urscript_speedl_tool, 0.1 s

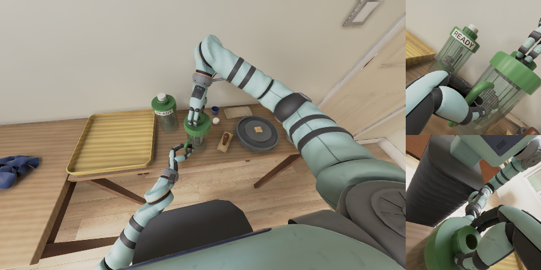R -9 366 327, -2 100 0, -42 -1 -91, 44, tips 13 11 105, 18 68 105, 4 68 106. L -39 476 264, 82 9 56, 57 0 -82, 4, tips 12 -31 104, 17 -47 105, 3 -48 105. Base. Camera 564, 2 82 57, 100 -2 0

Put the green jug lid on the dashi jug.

speedl(in_tool([0.002, 0.004, 0.021, 0.00, 0.00, 0.00]), a=5) # right
rq_move(162) # right
set_thumb([0.000, 0.000, 0.000]) # right
set_index([0.000, 0.000, 0.000]) # right
set_middle([0.000, 0.000, 0.000]) # right
speedl(in_tool([0.000, 0.000, 0.000, 0.00, 0.00, 0.00]), a=5) # left
rq_move(242) # left
set_thumb([0.000, 0.000, 0.000]) # left
set_index([0.000, 0.000, 0.000]) # left
set_middle([0.000, 0.000, 0.000]) # left
set_base([0.000, 0.000, 0.00])
